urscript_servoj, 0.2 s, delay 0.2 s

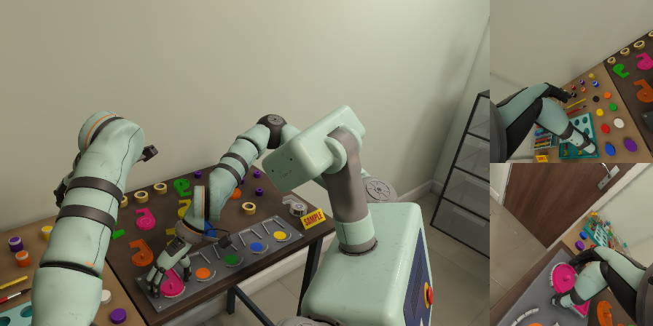R joints 126 43 -91 111 93 -49 52, 488 88 20, 0 0 -100, 42 91 0, 61, tips 13 3 104, 18 77 105, 3 75 105. L joints 123 75 -56 102 126 -121 96, 576 204 254, 0 0 -100, -100 0 0, 81, tips 13 10 103, 18 -89 104, 3 -90 105. Torso joints 75. Base. Camera 88 579 689, 38 -78 -49, -88 -47 6
servoj([2.1959, 0.7527, -1.5929, 1.9358, 1.6232, -0.8615, 0.9134]) # right
rq_move(64) # right
set_thumb([0.013, 0.003, 0.104]) # right
set_index([0.018, 0.077, 0.105]) # right
set_middle([0.003, 0.075, 0.105]) # right
servoj([2.1444, 1.3137, -0.9695, 1.7866, 2.2033, -2.1069, 1.6755]) # left
rq_move(0) # left
set_thumb([0.013, 0.010, 0.103]) # left
set_index([0.018, -0.089, 0.104]) # left
set_middle([0.003, -0.090, 0.105]) # left
set_torso([0.075])
set_base([0.000, 0.000, 0.0000])

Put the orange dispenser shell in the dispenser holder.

servoj([2.2387, 0.7696, -1.5689, 1.9252, 1.7184, -0.8920, 0.8739]) # right
rq_move(61) # right
set_index([0.018, 0.076, 0.105]) # right
set_middle([0.003, 0.076, 0.105]) # right
servoj([2.1458, 1.3147, -0.9696, 1.7878, 2.2046, -2.1077, 1.6766]) # left
set_base([0.000, 0.000, 0.0005])
